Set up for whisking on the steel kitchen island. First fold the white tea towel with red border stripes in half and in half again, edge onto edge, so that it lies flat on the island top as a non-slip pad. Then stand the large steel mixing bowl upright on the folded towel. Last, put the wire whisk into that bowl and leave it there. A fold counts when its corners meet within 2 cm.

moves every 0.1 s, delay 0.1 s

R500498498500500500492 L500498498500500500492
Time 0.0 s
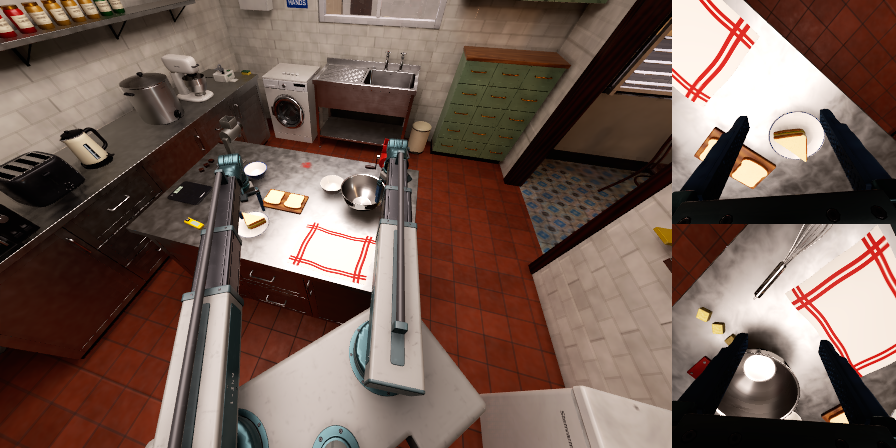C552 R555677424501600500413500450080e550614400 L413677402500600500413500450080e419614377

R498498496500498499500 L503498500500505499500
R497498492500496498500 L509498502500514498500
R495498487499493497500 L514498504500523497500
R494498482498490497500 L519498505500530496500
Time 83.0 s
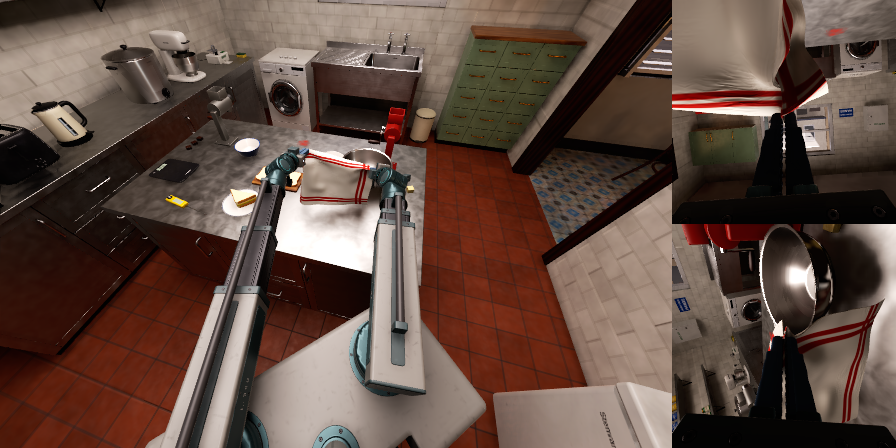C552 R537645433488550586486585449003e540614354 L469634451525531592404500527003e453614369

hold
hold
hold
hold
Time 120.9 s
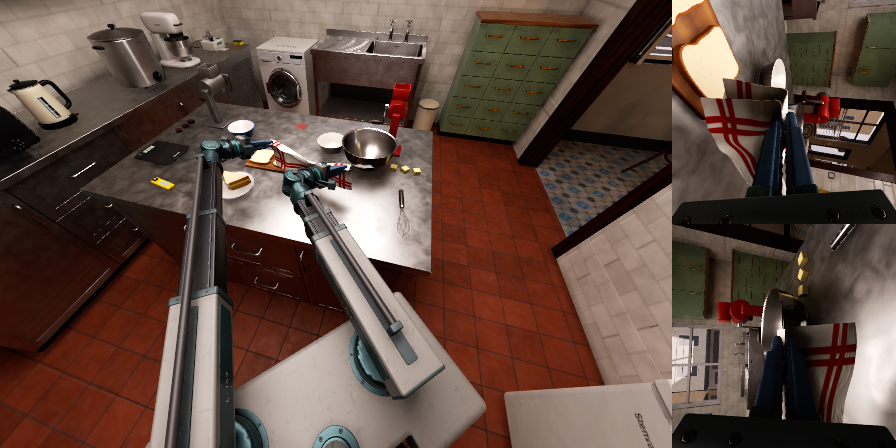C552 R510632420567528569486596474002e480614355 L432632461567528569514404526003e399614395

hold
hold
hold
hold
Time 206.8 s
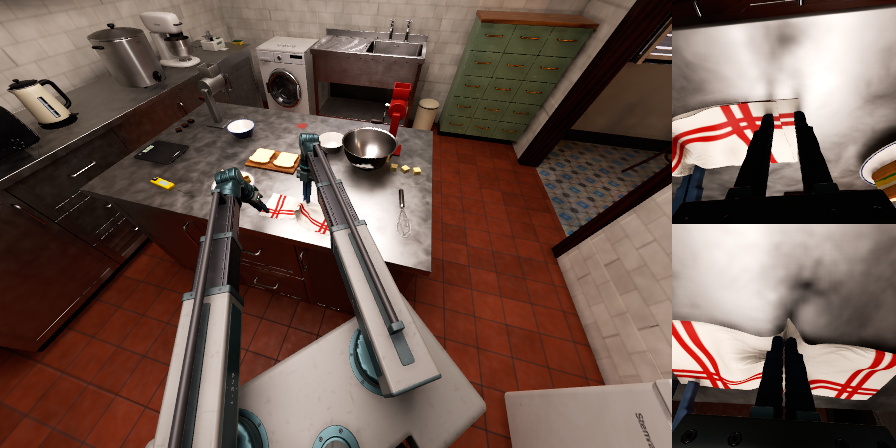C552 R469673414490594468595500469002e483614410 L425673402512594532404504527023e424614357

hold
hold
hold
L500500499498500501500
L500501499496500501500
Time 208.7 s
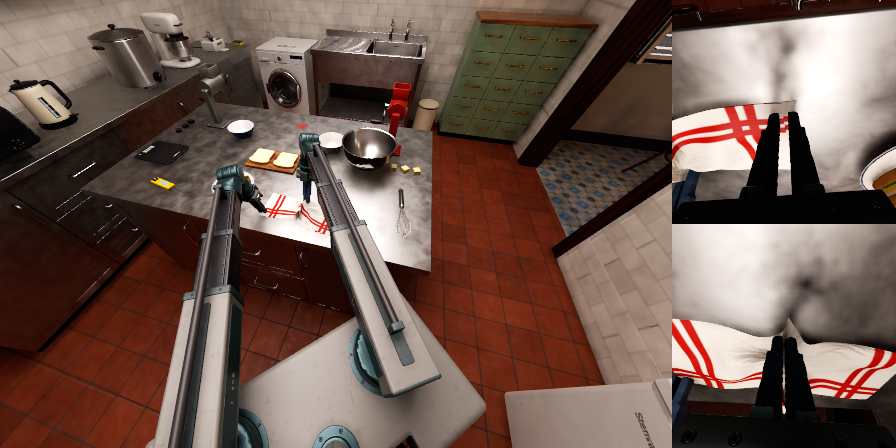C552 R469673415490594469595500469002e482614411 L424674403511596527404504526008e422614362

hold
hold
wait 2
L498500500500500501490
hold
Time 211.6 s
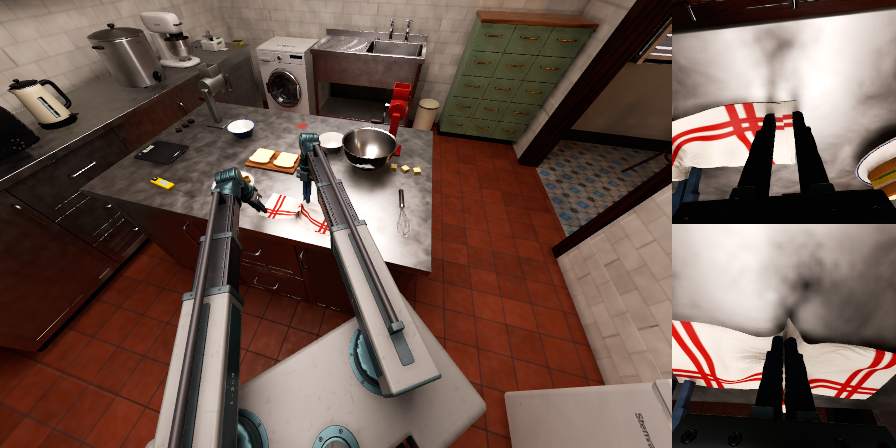C552 R469673414490594468595500469002e483614410 L424673403510595531404501527019e424614359

L500500499498500501500
L500500499498500500500
hold
R500499500
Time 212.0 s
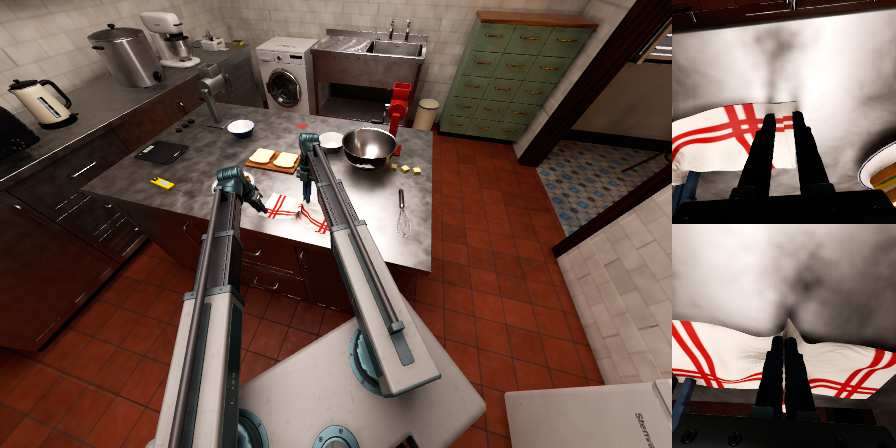C552 R469673415490594468595500469002e483614411 L424674403509596528404502527019e424614361

hold
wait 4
R501499498
hold
hold
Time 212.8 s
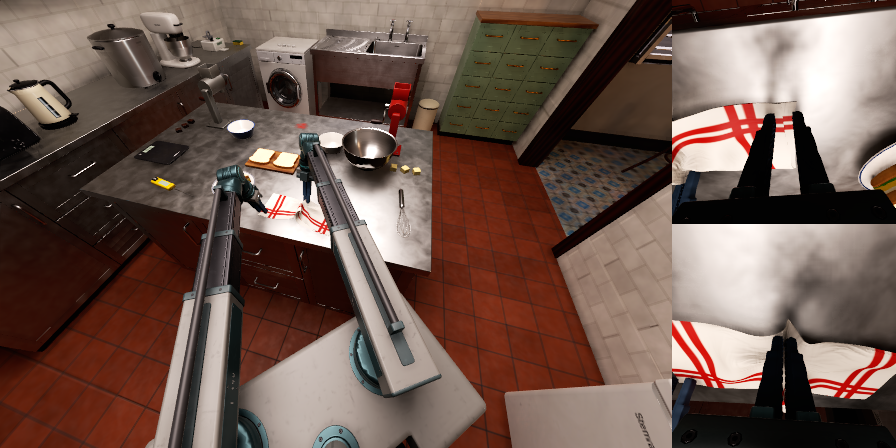C552 R470673415490594468595500469002e483614410 L424674403510596528404502527019e423614361

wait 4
L500500499499500501500
hold
hold
hold
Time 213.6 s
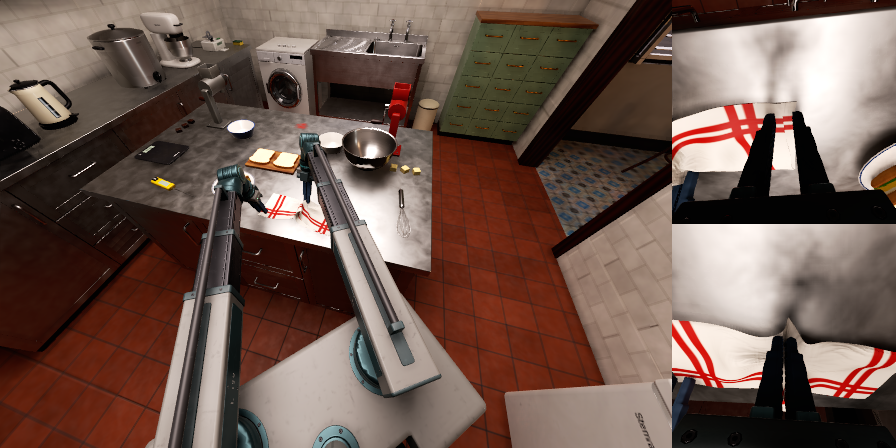C552 R470673415490594468595500469002e483614411 L424674403509596527404502527019e424614362

L499500499500500500495
L499500499500500500491
L498500500500500501491
L497500500500500501491
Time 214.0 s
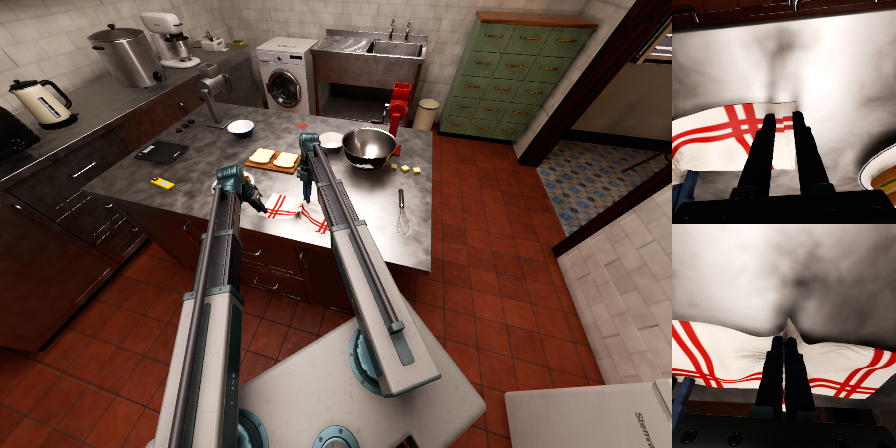C552 R469673415490594468595500469002e483614411 L424674403510596527404502527017e423614362

L495500500500500501492
R499499500 L494500501500500501497
L495500501
hold
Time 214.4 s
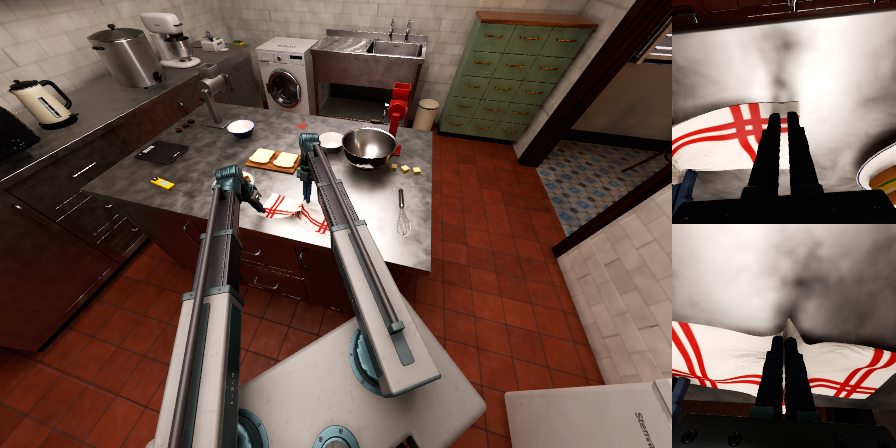C552 R469673415490594468595500469002e483614411 L423674403510596527404503527007e422614362

hold
R500499500500500500500
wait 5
R499499500
hold
hold
hold
L498498500503500501500
L499496500505500500515
R500499500 L500496499505500499500
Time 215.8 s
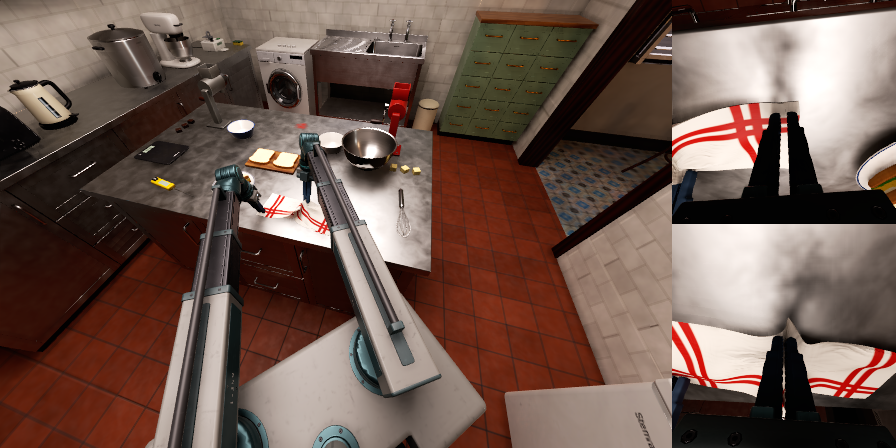C552 R469673415490594468595500469002e483614411 L423674403510595529404502527006e422614359

L500495499
L500496499502500499500
R500498499
hold
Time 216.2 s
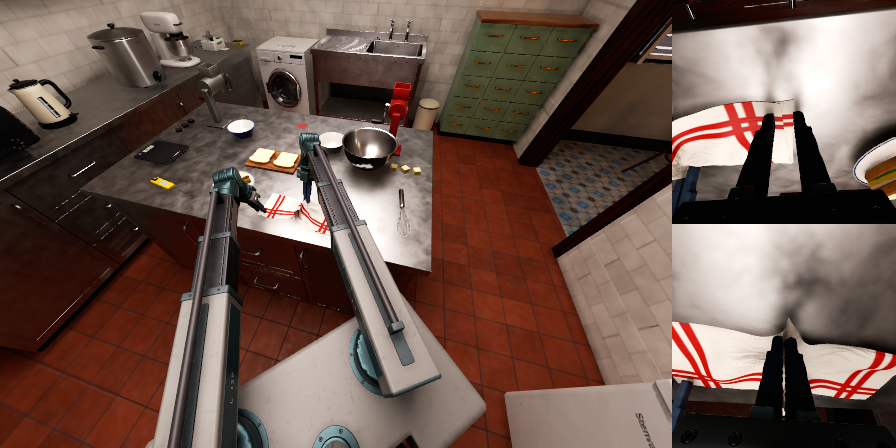C552 R470673415490594468595500469002e483614411 L423673403512594533404503527022e422614357

hold
L500500499498500500500
L500501499496500501500
L500501499496500501500
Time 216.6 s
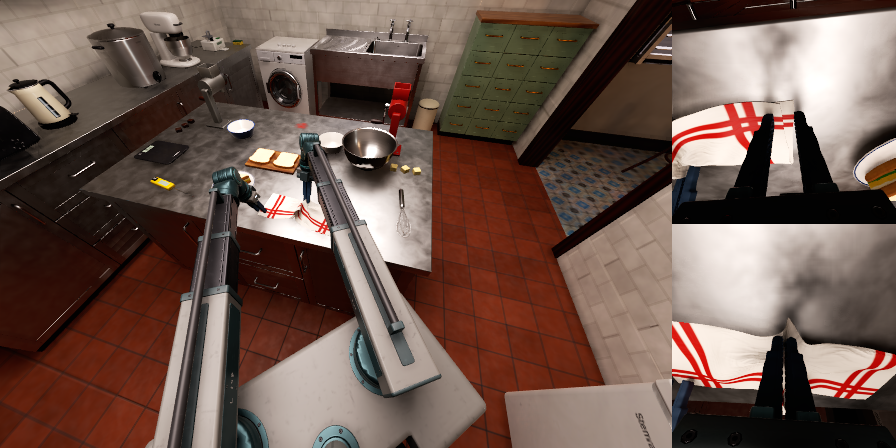C552 R469673415490594468595500469002e483614411 L423673403511595530404503527022e422614359

L500500499497500501500
L500500499
L500500499498500501500
hold
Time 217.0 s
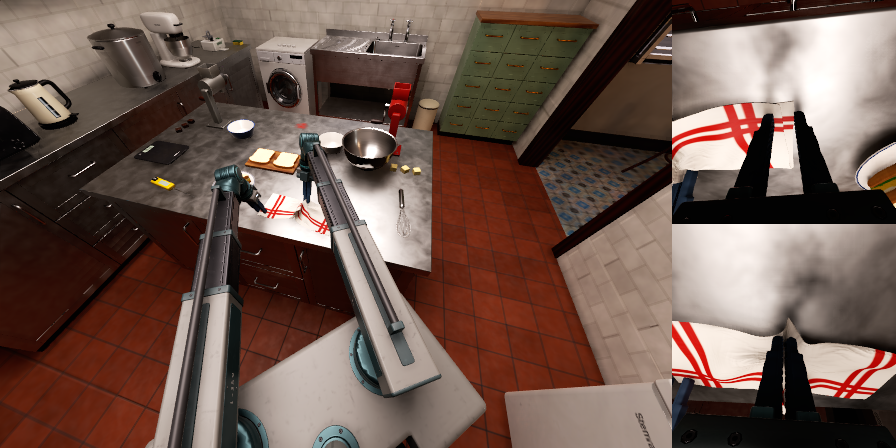C552 R469673415490594468595500469002e483614411 L423674403510596527404503527022e422614361

hold
hold
L500499499500500500495
hold
hold
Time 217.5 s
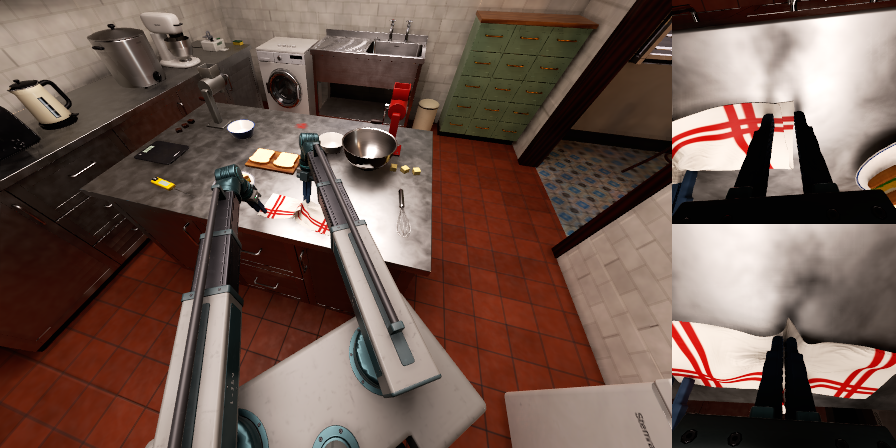C552 R469673415490594468595500469002e483614411 L423674403511596527404503527022e422614362

hold
hold
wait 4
L499499499499500500500
hold
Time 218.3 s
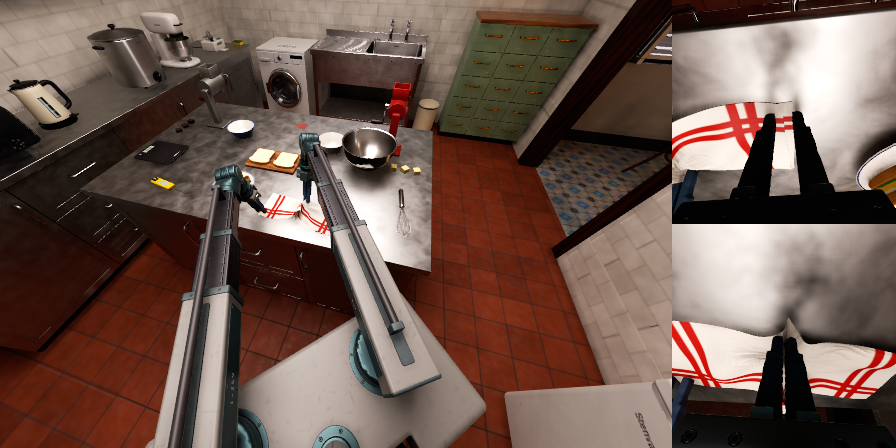C552 R469673415490594468595500469002e483614411 L423674403511596527404503527018e422614362

hold
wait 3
L498499500499500500494
L497499500499500499500
hold
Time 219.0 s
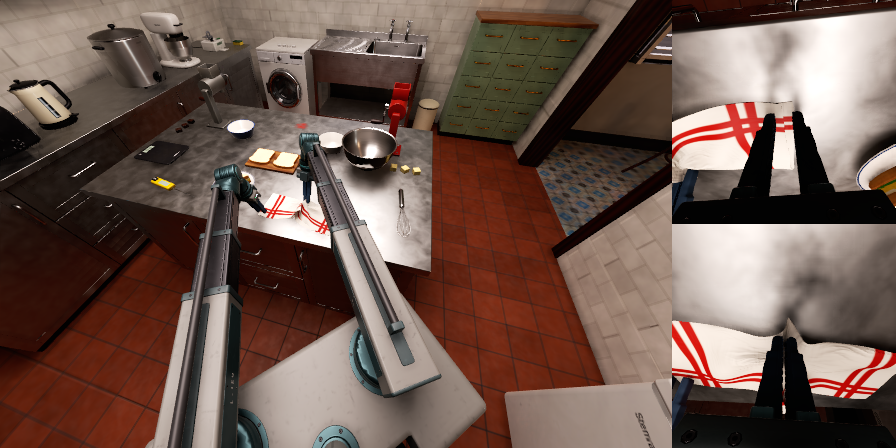C552 R469673415490594468595500469002e483614411 L423674403512596526404505527018e421614362

hold
hold
hold
hold
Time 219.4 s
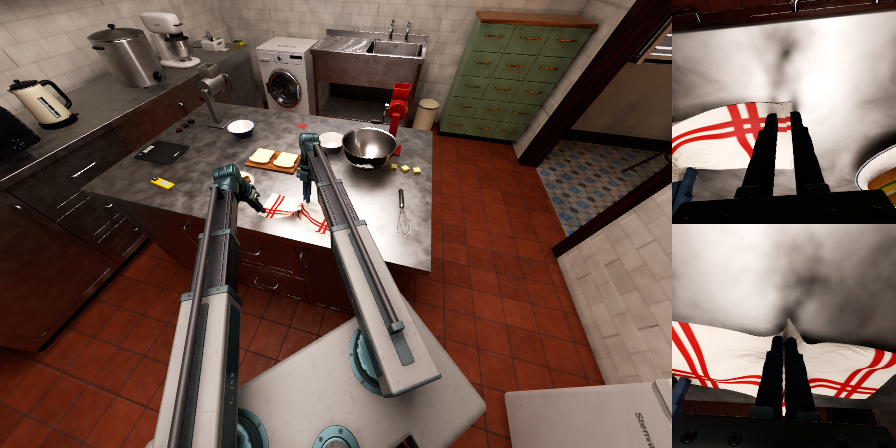C552 R469673415490594468595500469002e483614411 L422674403513596526404505527014e421614362

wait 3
L498499500499500500495
L498499500499500499500
L498499500
hold
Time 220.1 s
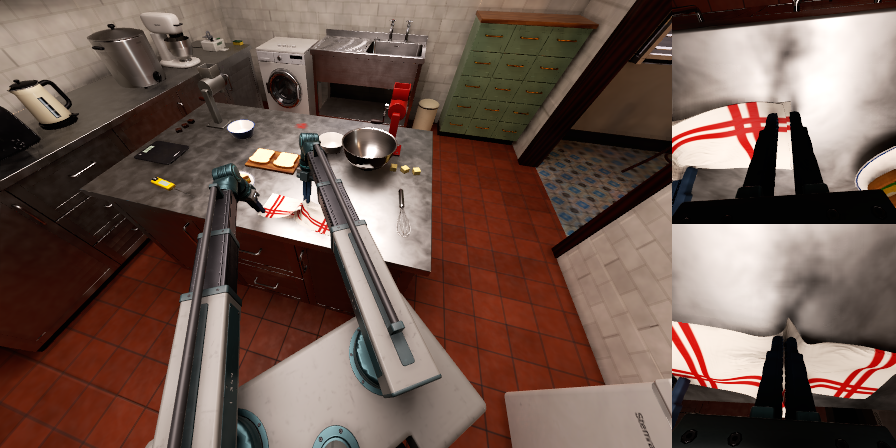C552 R469673415490594468595500469002e483614411 L422674403514596526404507527010e420614363

hold
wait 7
L499497500503500500500
L500495499506500499525
L502492497509500499500
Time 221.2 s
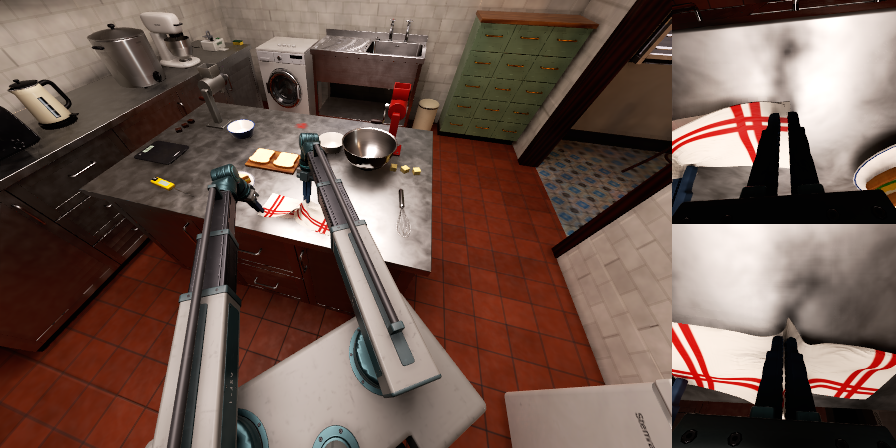C552 R469673415490594468595500469002e483614411 L422673403515594529404506527008e419614360

L506490493511500500500
L516490485511499502500
L528491478509499502500
L539493473505500501500
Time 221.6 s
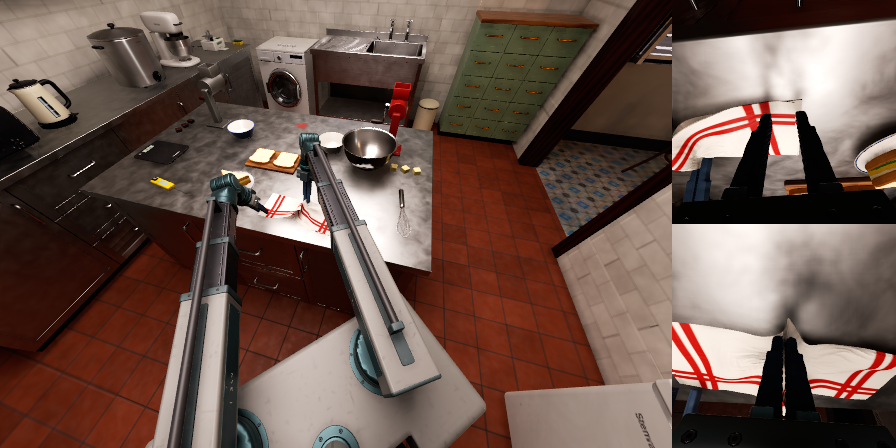C552 R469673415490594468595500469002e483614411 L429670397513589543404501527035e427614346

L544496473503500501500
L547498476
L547498480500500500500
L543499485
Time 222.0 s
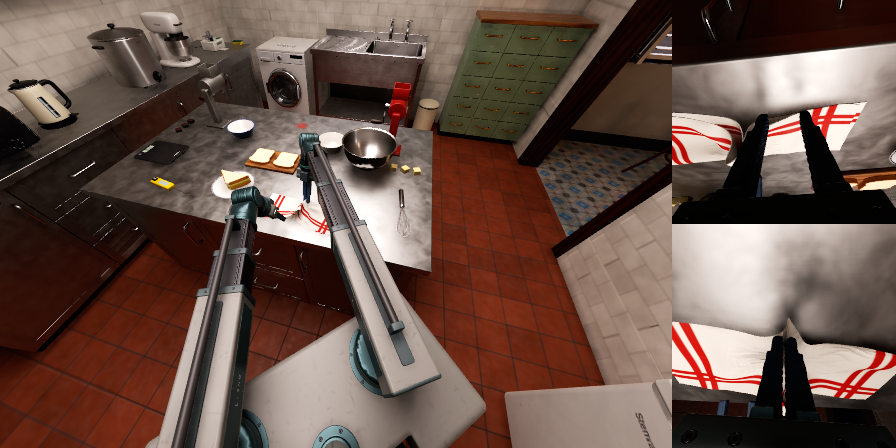C552 R469673415490594468595500469002e483614411 L449669388512588545404499526035e444614334

L536500490499500500500
L525500495
L514500499499501500500
L506499500
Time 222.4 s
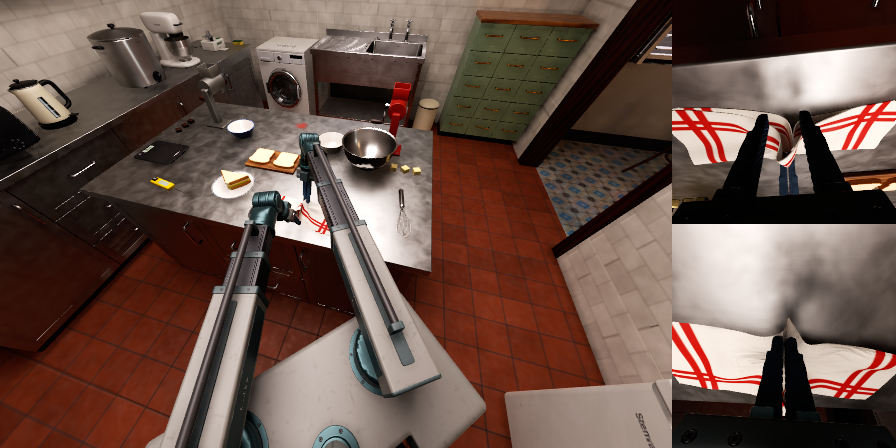C552 R469673415490594468595500469002e483614411 L460670385511589544404499527035e453614332

L502499500
hold
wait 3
L500499498
hold
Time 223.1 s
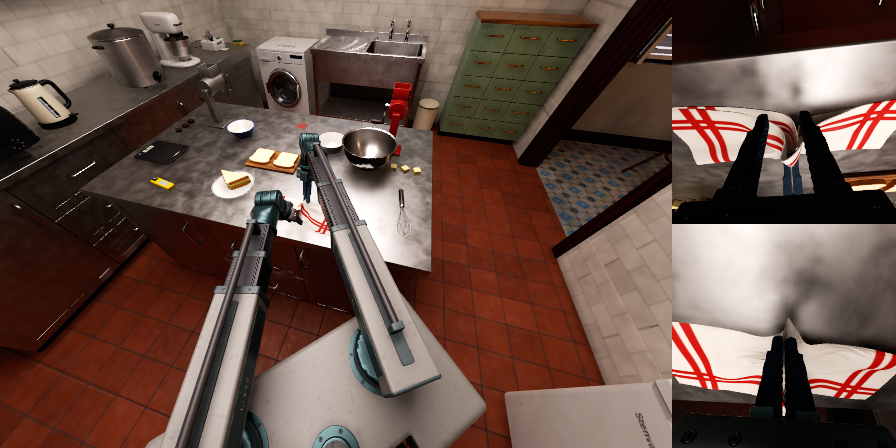C552 R469673415490594468595500469002e483614411 L460670385512589544404500527035e453614333

hold
hold
L500491500507502498500
L500483501513503496500
L501480503515502495500
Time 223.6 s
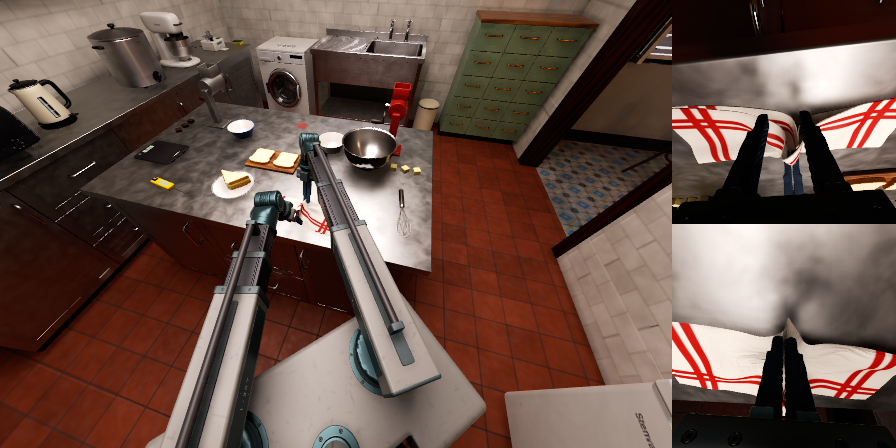C552 R469673415490594468595500469002e483614411 L461668386514586549404500529035e451614328

L502480508514501495500
L504484513510502497500
L505490517506503498500
L504496516502503500500
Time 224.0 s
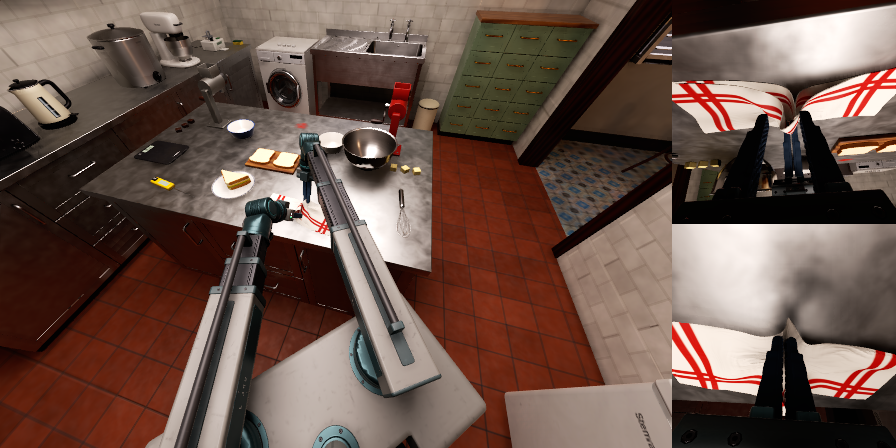C552 R469673415490594468595500469002e483614411 L462661390521575562405500532035e450614327

L503502512498501501500
L503506506495500502500
L502508503493500502500
L500510500492500502500
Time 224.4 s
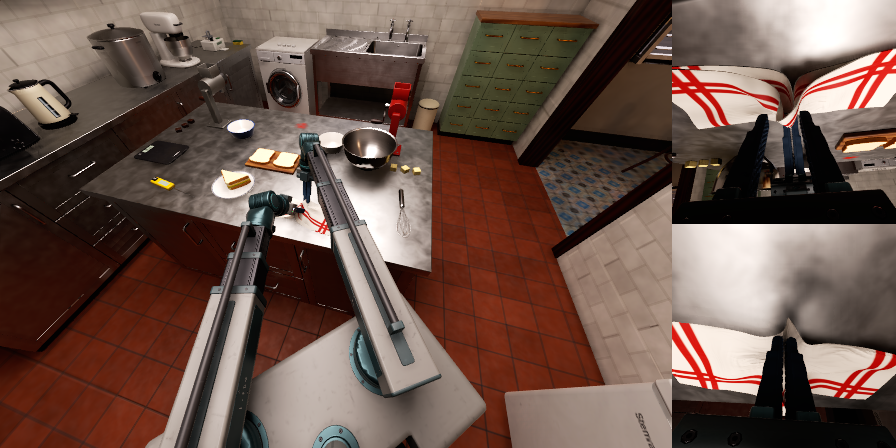C552 R469673415490594468595500469002e483614411 L463663395521578559406500534035e451614334

L499510499492500503500
L500509499492500503500
L500507499493500503500
L500503499
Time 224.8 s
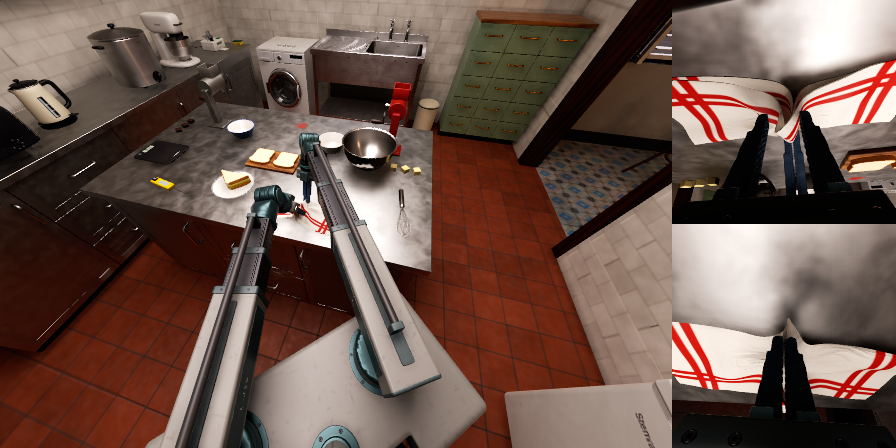C552 R469673415490594468595500469002e483614411 L463668395517585549406500533035e453614340

hold
hold
hold
R500498499501500502500 L499499500500500502491
R500498499501500504500 L498500501500500505500
